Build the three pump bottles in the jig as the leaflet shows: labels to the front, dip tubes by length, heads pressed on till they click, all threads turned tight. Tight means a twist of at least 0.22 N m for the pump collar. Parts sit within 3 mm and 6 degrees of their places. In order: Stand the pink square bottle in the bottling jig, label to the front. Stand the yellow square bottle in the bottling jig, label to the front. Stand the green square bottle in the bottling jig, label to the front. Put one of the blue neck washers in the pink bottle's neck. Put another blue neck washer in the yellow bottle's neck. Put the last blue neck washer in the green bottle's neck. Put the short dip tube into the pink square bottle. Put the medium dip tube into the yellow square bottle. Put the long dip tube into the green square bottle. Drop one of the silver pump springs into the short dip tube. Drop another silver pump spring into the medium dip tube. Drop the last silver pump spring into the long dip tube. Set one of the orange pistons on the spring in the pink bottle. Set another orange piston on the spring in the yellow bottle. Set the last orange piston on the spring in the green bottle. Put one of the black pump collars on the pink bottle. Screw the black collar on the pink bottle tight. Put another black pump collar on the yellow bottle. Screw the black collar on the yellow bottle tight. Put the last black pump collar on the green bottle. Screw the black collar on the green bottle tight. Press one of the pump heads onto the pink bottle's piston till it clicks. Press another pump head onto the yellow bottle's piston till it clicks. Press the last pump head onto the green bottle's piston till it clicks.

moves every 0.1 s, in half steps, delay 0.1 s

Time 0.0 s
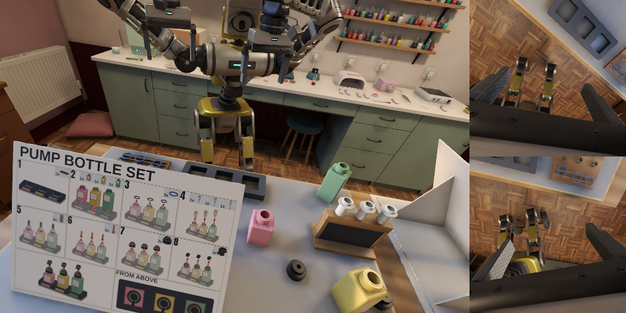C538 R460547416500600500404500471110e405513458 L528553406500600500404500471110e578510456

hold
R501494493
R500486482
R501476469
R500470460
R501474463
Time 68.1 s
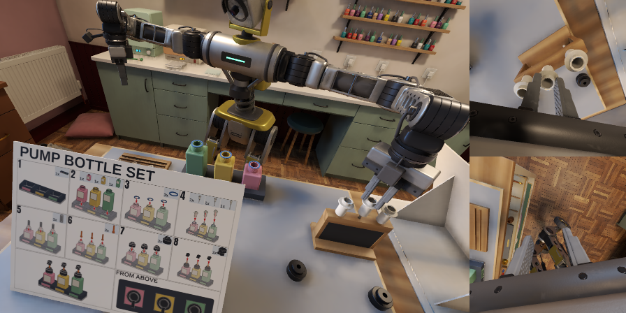C538 R406581449500600500462500593045e396548517 L591587330500600500561500420021e623546393

L489416512500506500497
L480442520500510500497
L476454524500514500497
L469458532500518500497e499474504
L447474554500530500497e505478510
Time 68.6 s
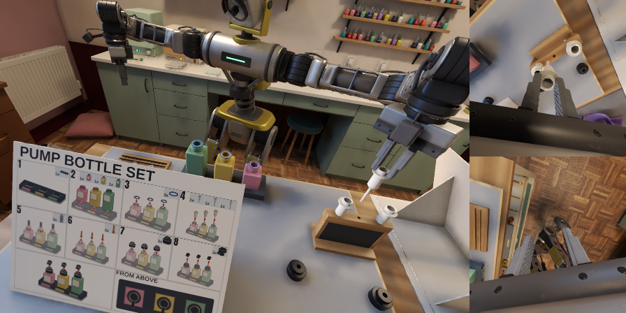C538 R406581449500600500462500593045e396548517 L587566334500600499553500415021e620541391

R500500500 L424490577500540500497e505494507
L413502583503546500500e500498500
L409508579503548500500e492488493
L404508573502548501500
L399508569502548501500
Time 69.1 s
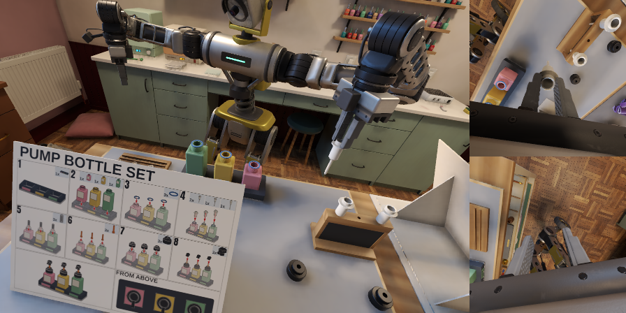C538 R406581449500600500462500593045e396548517 L565564354501600499516499401021e619538390

L393508561502548501500
L390510555502546501497
L390516549502546501500
L399526545502542501500e432474459
L427548532500530503500e453492472
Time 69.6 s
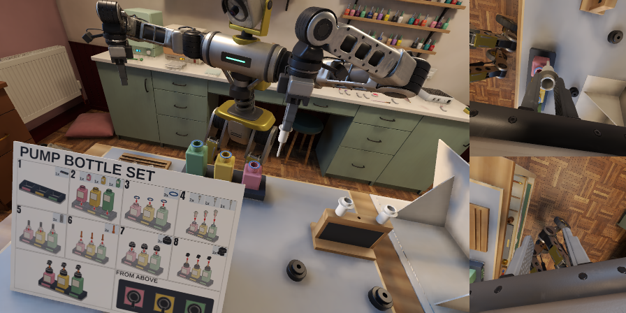C538 R406581449500600500462500593045e396548517 L536567369501600500472500404021e603530378

L457570518500518503500e476512482
L481582507
L493580502502502501500
L498564499
L501544498
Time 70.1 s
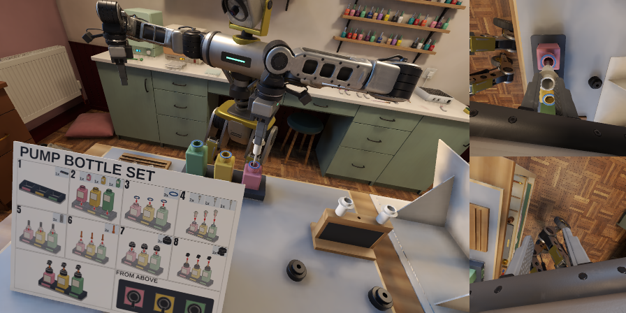C538 R406581449500600500462500592045e396548517 L528586373500600500461500408021e600536375

L500522500
L500506500500500500497
L500500500500500500497
L500500500500500500497
L500500500500500500497
L500500500500500500497
L500500500500500500497
L500500500500500500497
L500500500500500500497
L500500500500500500497
L501504498500500500497
L501510498498500499497
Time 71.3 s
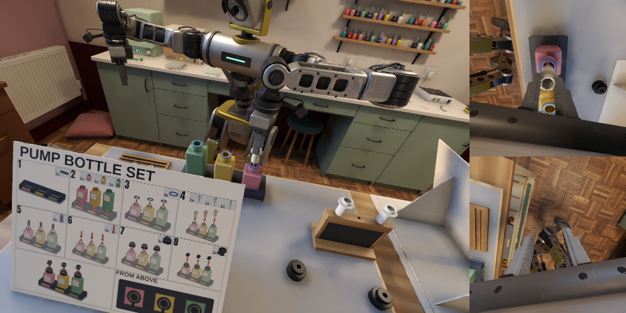C538 R406581449500600500462500593045e396548517 L528591373500600500462500408021e600537375

L501512498
L500512500
L500510500
L501510498500500500497
L500512500500500500497
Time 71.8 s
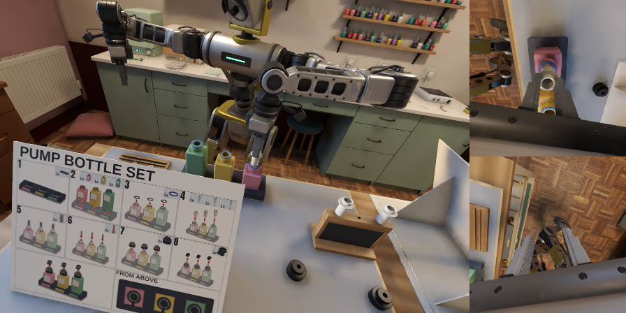C538 R406581449500600500462500593045e396548517 L529594372501600499461500408021e600538374

L500512500500500500497
L500510500500500500497
L500510500500500500497
L500512500500500500497
L500512500500500500497
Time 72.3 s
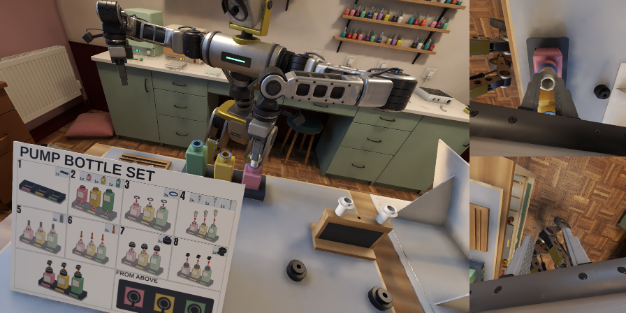C538 R406581449500600500462500593045e396548517 L529597372501600499461500408021e600539374

L500512500500500500497
L500512500500500500497
L500512500500500500497
L500510500500500500497
L500510500500500500497
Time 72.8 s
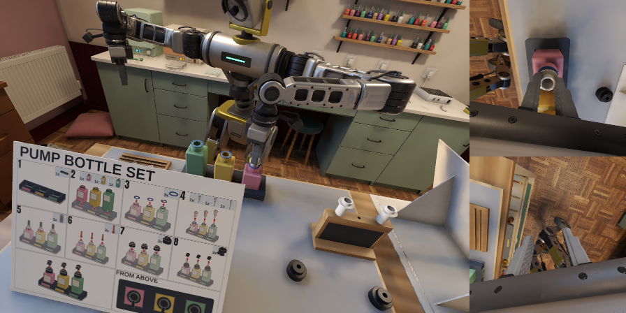C538 R406581449500600500462500593045e396548517 L529600372501600500461500408021e600541374

L500510500500500500497
L500512500500500500497
L500510500500500500497
L500504500500500500497e497494500
L500500500500500500510
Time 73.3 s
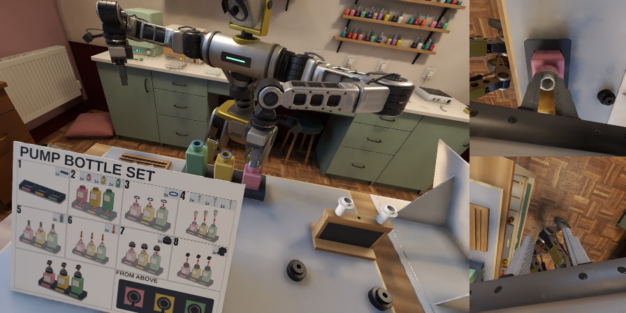C538 R406581449500600500462500593045e396548517 L529603372501600500461500408021e600541374

hold
hold
hold
hold
hold
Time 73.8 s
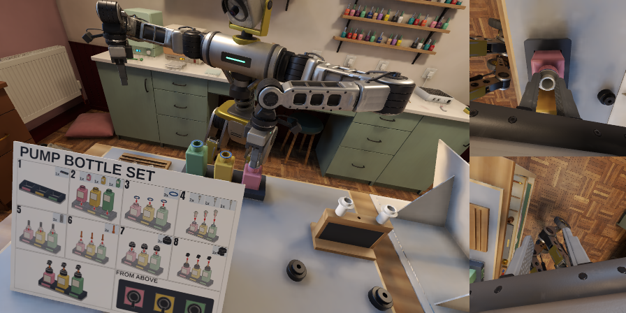C538 R406581449500600500462500593045e396548517 L529603372501600500461500408031e600541374

hold
hold
L501478498
L509454492500494500503
L536448468500476500500
L566456443500460500500
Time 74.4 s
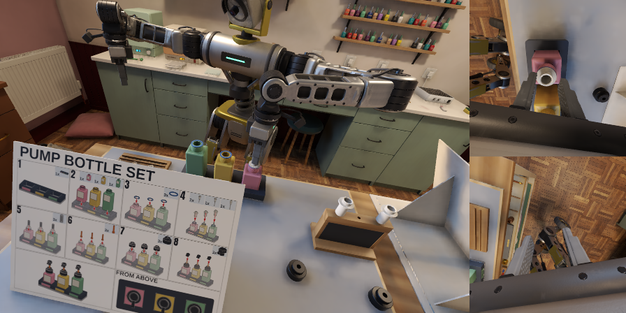C538 R406581449500600500462500593045e396548517 L532595369501600500469500405034e603539376

L585464431500450500500
L592470426500446500500
L592472423499444502500
L593472422499444502500
L594474423500444500500
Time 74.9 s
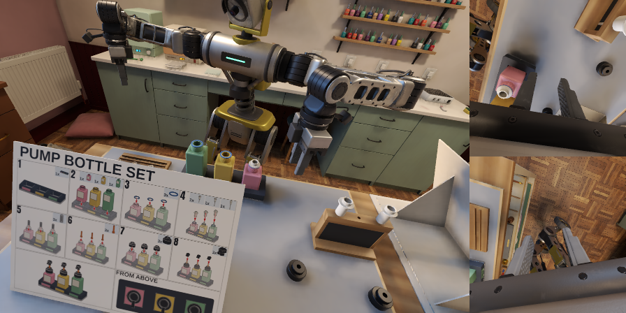C538 R406581449500600500462500593045e396548517 L557586349500600500519500402034e617543387

L592476423498444499500
L586480427498446499500e506494508
L578492436500454500500
L550512459498470499500
L522530482500488497500
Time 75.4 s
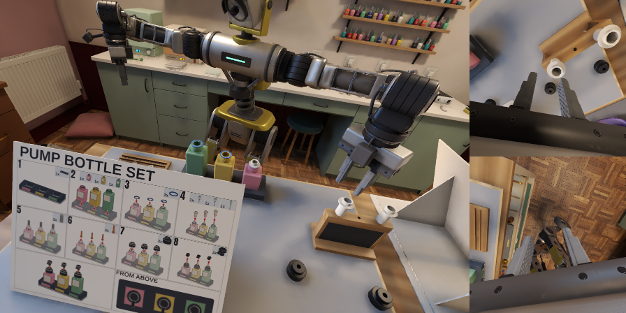C538 R406581449500600500462500593045e396548517 L578582333499600500558501419034e620542389

L504524493
L500510497498500499500
hold
L499500502
L499502502
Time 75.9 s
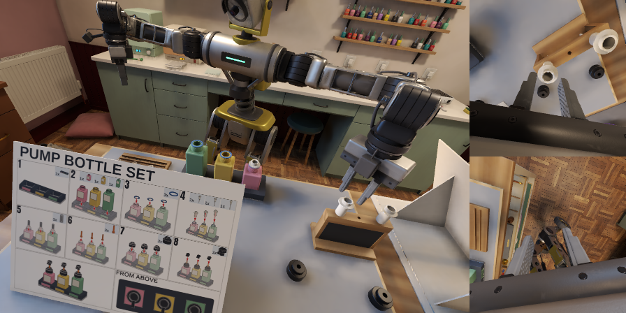C538 R406581449500600500462500593045e396548517 L579587331500600500561500420034e620543390

L500512500
L500524500
L500526500
L500520500
L500512500
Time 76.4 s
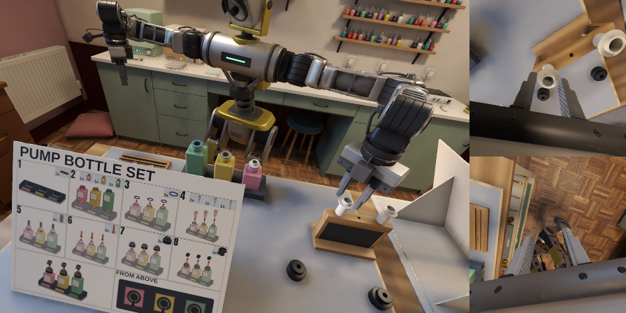C538 R406581449500600500462500593045e396548517 L579591331500600500561500420034e620545390

hold
hold
L499500502500500500484
hold
hold
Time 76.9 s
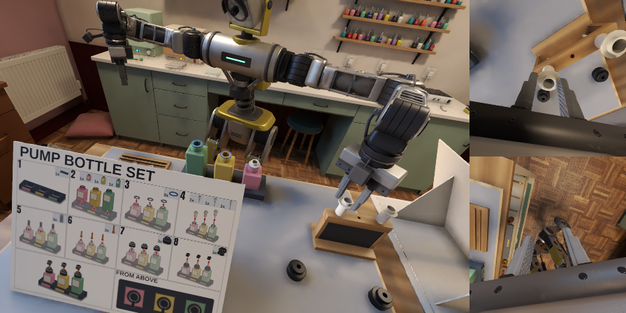C538 R406581449500600500462500593045e396548517 L579592332500600500560500420020e620545390

hold
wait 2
L500476500
L500450500
L500424500
L496406502
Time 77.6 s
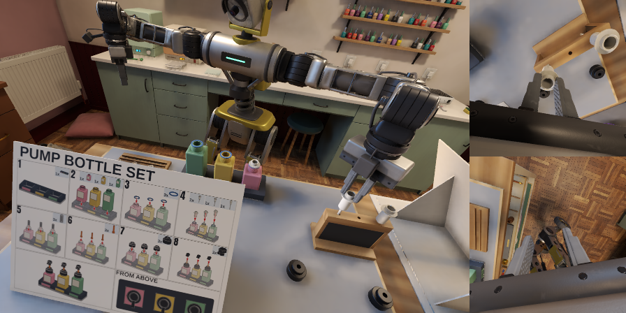C538 R406581449500600500462500593045e396548517 L579582332500600500561500420020e619543389

L475408516500510500500
L451426531500522500500e481472486
L425456546500532500500e481476486
L409482555500538500500e478480483
L402494560500540500500e470478479
